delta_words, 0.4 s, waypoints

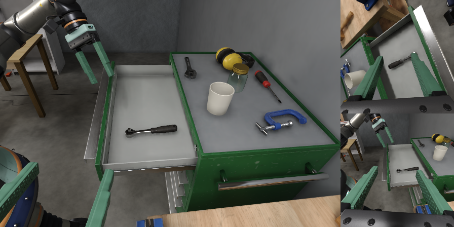R -109 229 138, -3 28 96, 99 11 0, 80. L -182 324 529, 44 81 -40, -83 53 17, 58. Camera 1430, 4 65 76, 100 -6 0

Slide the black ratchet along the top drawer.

R right 0 L right 29 down 38 away 2 tipaway 16 cw 21 tipleft 1 close 3
